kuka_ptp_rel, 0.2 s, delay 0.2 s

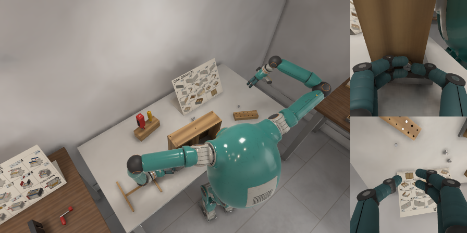R joints 57 106 -20 117 114 -79 -70, 418 -335 311, 27 23 -94, -32 94 13, 24, tips 0 -21 146, 12 21 147, -12 20 147. L joints 53 94 -118 100 24 76 95, 205 329 43, 20 -97 -14, -98 -21 0, 4, tips 0 12 129, 12 -9 130, -12 -8 131. Torso joints 450. Base. Camera -397 543 1403, 56 -22 -80, -38 -92 -2

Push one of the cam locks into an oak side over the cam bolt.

R: GRIP(24.1)
L: PTP_REL {A1 0.08, A2 -0.03, A3 0.11, A4 0.55, A5 0.08, A6 -0.59, A7 -0.08}
L: GRIP(0.0)
